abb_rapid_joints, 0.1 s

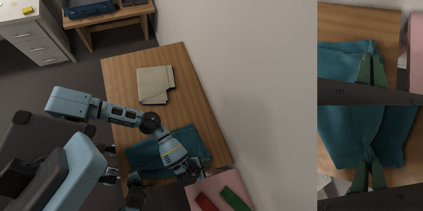R joints 75 27 -70 121 71 -81 54, 333 8 835, -17 45 -88, 43 -77 -47, 8. L joints 95 5 -78 58 21 -86 75, 710 113 857, 59 41 -69, 40 -90 -19, 3. Torso joints 411. Base. Camera 445 82 1763, -5 35 -94, 99 14 0
T_ROB_R: MoveAbsJ [75.2,27.2,-69.9,120.6,71.0,-80.8,54.5], vmax, fine, tool0;
T_ROB_R: g_MoveTo 8.5;
T_ROB_L: MoveAbsJ [95.3,4.9,-78.4,58.5,21.2,-85.7,74.7], vmax, fine, tool0;
T_ROB_L: g_MoveTo 2.7;
Set_torso [410.7];
Set_base [0.0,0.0,0.0];

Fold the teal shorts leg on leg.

T_ROB_R: MoveAbsJ [73.6,28.2,-69.9,119.0,70.9,-78.6,51.5], vmax, fine, tool0;
T_ROB_R: g_MoveTo 4.5;
T_ROB_L: MoveAbsJ [93.9,1.5,-79.0,51.6,19.9,-82.2,74.4], vmax, fine, tool0;
T_ROB_L: g_MoveTo 0.2;
